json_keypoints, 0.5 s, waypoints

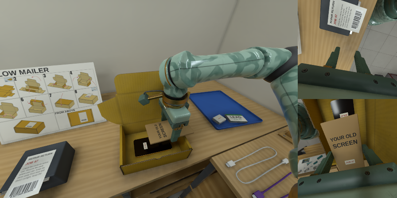R 387 -172 115, 0 -1 -100, 100 -9 0, 76. L 385 330 170, 0 -1 -100, -100 0 0, 40. Base. Head -20 37. Camera 203 -29 412, 75 -27 -60, -34 -94 0
{"right": {"points": [386.9, -171.1, 234.5, 339.3, -167.7, 114.4, 435.1, -176.5, 114.7]}, "left": {"points": [384.9, 330.3, 289.9, 354.6, 329.5, 170.0, 414.7, 329.5, 169.9]}, "base": [0.0, 0.0, 0.000], "head": [-0.349, 0.649]}

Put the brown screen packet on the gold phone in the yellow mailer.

{"right": {"points": [400.7, -117.8, 165.0, 354.4, -111.7, 45.2, 446.0, -123.3, 44.8]}, "left": {"points": [384.7, 330.2, 290.1, 354.4, 329.4, 170.1, 414.4, 329.3, 170.0]}, "head": [-0.346, 0.649]}
